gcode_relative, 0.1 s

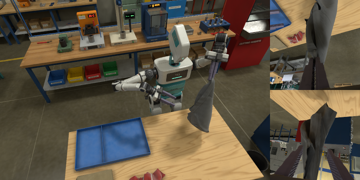R 425 -164 410, 47 78 -41, -86 52 0, 65. L 507 29 659, 50 -36 -79, 37 91 -18, 4. Base. Camera 1170 -635 1386, -69 16 -70, 27 96 -4

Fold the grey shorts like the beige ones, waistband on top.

T2 G91 G1 X-0.2 Y-0.4 Z0.5 A0.0 B0.0 C0.0 S3.2
